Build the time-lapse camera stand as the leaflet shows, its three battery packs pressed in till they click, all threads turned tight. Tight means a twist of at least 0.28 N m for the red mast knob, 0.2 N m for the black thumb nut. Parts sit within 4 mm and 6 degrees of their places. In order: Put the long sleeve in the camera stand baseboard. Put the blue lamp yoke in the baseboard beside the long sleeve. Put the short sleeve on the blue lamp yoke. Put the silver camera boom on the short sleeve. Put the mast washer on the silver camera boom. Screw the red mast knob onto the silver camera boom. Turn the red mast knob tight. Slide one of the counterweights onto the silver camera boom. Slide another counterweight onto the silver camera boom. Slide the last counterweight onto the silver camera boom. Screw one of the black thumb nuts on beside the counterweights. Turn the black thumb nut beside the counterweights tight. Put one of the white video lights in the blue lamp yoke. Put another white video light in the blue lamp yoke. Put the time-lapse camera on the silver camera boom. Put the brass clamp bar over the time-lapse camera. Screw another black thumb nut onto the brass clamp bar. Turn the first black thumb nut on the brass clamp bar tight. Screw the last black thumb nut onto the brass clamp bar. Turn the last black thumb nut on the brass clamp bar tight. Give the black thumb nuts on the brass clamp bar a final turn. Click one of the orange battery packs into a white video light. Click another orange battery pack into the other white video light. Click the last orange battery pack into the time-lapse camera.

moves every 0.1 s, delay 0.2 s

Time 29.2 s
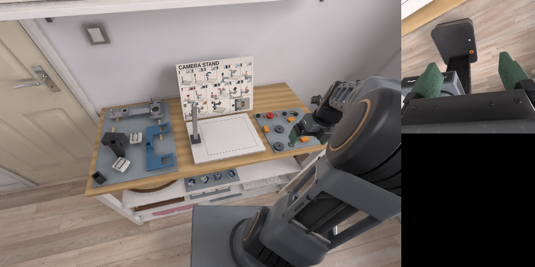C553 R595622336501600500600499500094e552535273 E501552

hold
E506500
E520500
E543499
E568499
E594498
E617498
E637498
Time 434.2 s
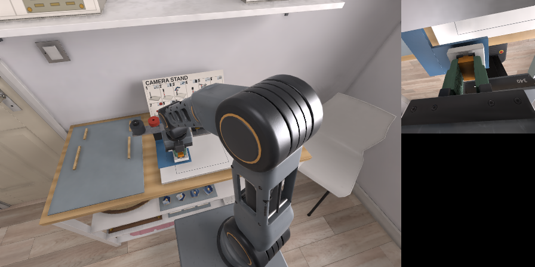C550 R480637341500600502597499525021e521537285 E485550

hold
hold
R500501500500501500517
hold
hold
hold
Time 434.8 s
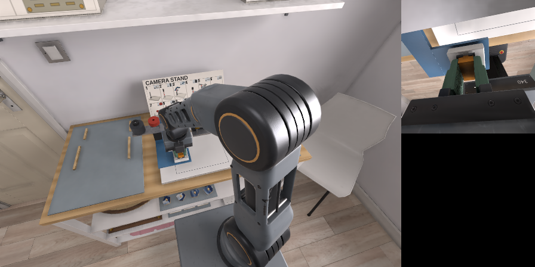C550 R480637341500600502597499525021e520537285 E485550

hold
hold
R500497500
R500492500
R501485497500501500500
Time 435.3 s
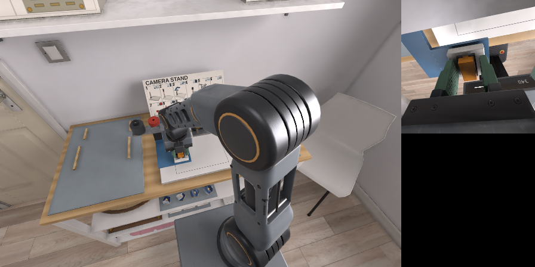C550 R480638341500600502597499524038e520537285 E485550

R502478491500503500500
R507477482500506500500
R514479473500510500500
R524486472499513500500
R535493478499515500500
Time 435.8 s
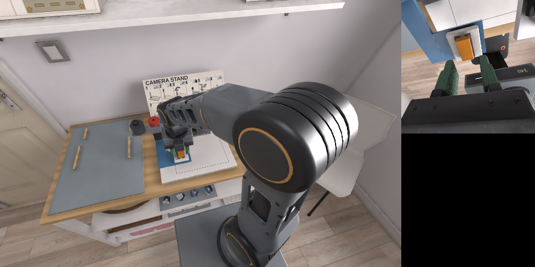C550 R482628335500600502598499518038e525535278 E485550

R542501489499516500500
R546508500500516500500
R547514510500516499500
R547517516499516499500
R547518519500516500500
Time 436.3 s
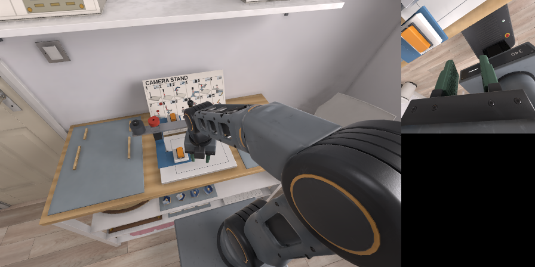C550 R503627329500600502599500489038e536534263 E485550

R547519520500516500500
R547519520500516499500
R547519520500516499500
R547518519500516499500
R547518520501516499500
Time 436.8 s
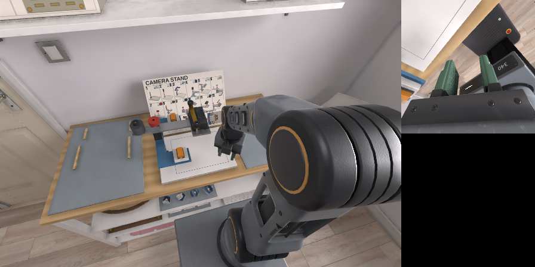C550 R528637339500600501592500460038e533534271 E485550

R547519520501516499500
R547519520500516500500
R548519520500516500500
R548519520500516499500
R547519520500516499500
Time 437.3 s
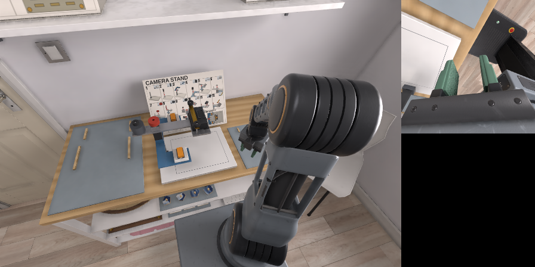C550 R553647349500600500576500435038e537537288 E485550

R547519520500515499500
R548519520500516499500
R548519520501516500500
R547518519501515500500
R544518518500515499500
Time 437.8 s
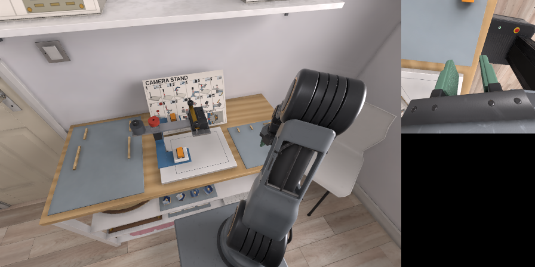C550 R578656360500600500554500416038e550545305 E485550

R536515515500512499500
R526511511500508500500
R515506506501505500500
R506503503
hold
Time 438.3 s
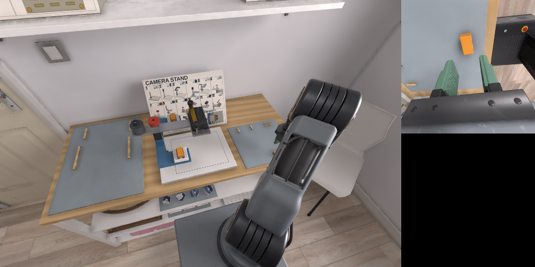C550 R597664368500600500535500406038e562556314 E485550

R501501500500500499500
hold
hold
R499505500
R500512500
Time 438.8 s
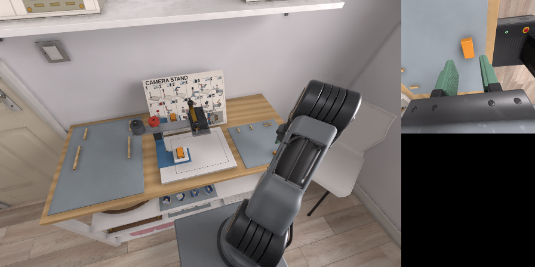C550 R598664368501600501534500406038e563557315 E485550

R500520500
R501525500499501501500
R500525499
R500520500500500500500
R500512500
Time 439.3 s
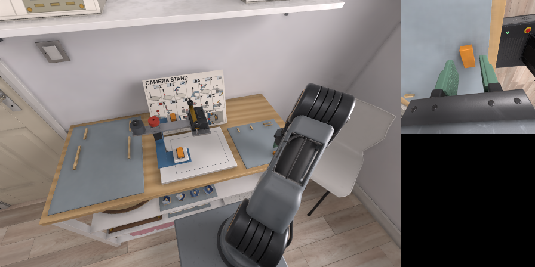C550 R598674368500600499533500406038e565561318 E485550

R500506500
R500503500
hold
hold
hold
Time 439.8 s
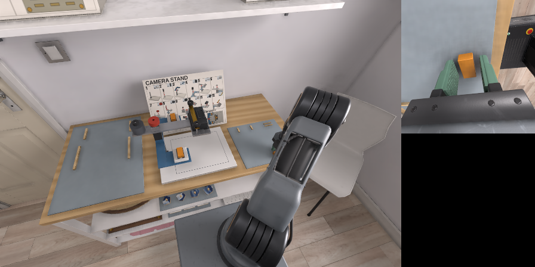C550 R598679368500600500533500406038e567565321 E485550

R500500500500500500462
hold
hold
hold
hold
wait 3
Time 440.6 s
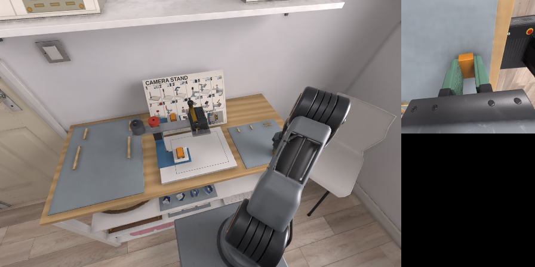C550 R598679368500600500533500406021e567565321 E485550

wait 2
R500494500
R498487500500499500500
R491476500500496500500
R483468500500492500500
R473462500500487500500
R466460501500484500500
